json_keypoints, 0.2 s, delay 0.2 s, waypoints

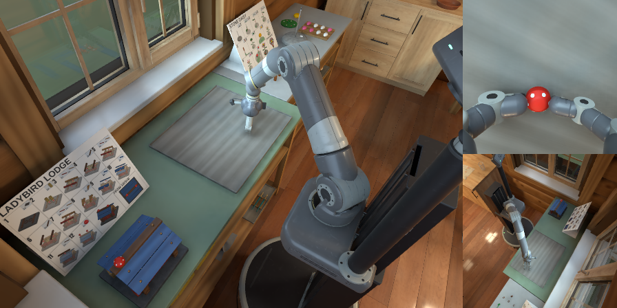R 548 -372 15, 2 -4 -100, 38 -92 4, 23, tips 0 -26 157, 30 113 166, 0 20 159, -30 113 166. Base. Camera 104 614 1025, 31 -58 -75, -85 -52 4
{"arm": {"points": [545.5, -367.3, 134.7, 539.8, -352.3, 13.9, 556.2, -391.7, 15.8], "thumb": [0.0, -25.8, 157.5], "index": [30.3, 113.1, 166.3], "middle": [0.0, 20.2, 159.0], "ring": [-30.3, 112.6, 165.8]}, "base": [0.0, 0.0, 0.000]}

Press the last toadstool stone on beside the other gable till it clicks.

{"arm": {"points": [545.2, -348.4, 167.4, 541.6, -339.2, 47.0, 552.5, -365.0, 47.9], "thumb": [0.0, -21.3, 156.4], "index": [30.3, 111.0, 167.8], "middle": [0.0, 15.1, 157.5], "ring": [-30.3, 110.2, 168.1]}, "base": [0.4, 0.0, 0.000]}
